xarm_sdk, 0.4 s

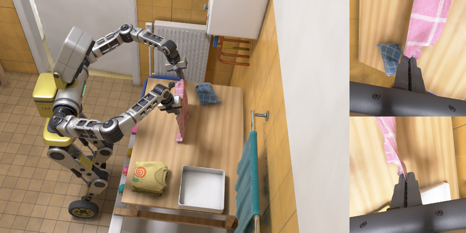R 588 -81 1110, 39 19 -90, 92 -9 38, 2. L 610 177 1098, 36 -10 -93, -93 8 -37, 2. Base. Camera 545 -1208 2484, 2 62 -78, 100 2 4
right.set_servo_cartesian([588.2, -81.2, 1109.8, 157.4, -11.8, 89.6])
right.set_gripper_position(14)
left.set_servo_cartesian([610.5, 176.9, 1097.8, -158.2, -3.6, -96.5])
left.set_gripper_position(13)
base.move(0.0, 0.0, 0.0)

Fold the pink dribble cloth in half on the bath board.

right.set_servo_cartesian([555.9, -78.3, 1084.2, 157.4, -11.9, 89.6])
right.set_gripper_position(4)
left.set_servo_cartesian([578.4, 179.7, 1071.7, -158.3, -3.6, -96.5])
left.set_gripper_position(11)
